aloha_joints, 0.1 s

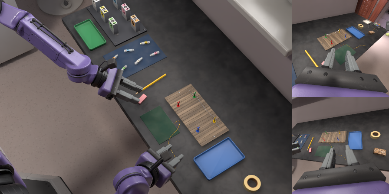R joints 129 105 62 128 58 56 8, 517 -386 920, 83 17 -53, 15 -99 -8, 34. L joints 115 15 62 98 40 24 68, 574 -133 881, 56 -67 -49, -78 -62 -4, 34. Torso joints 578. Camera 179 -735 2010, 31 43 -85, 79 -62 -3
[2.007, 0.261, 1.077, 1.707, 0.690, 0.417, 1.194, 0.36, 2.257, 1.840, 1.088, 2.239, 1.021, 0.985, 0.143, 0.36, 0.578]

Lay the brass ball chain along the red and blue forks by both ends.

[1.969, 0.008, 1.072, 1.460, 0.779, 0.599, 1.226, 0.36, 2.216, 1.780, 1.023, 2.193, 1.034, 0.941, 0.100, 0.36, 0.577]
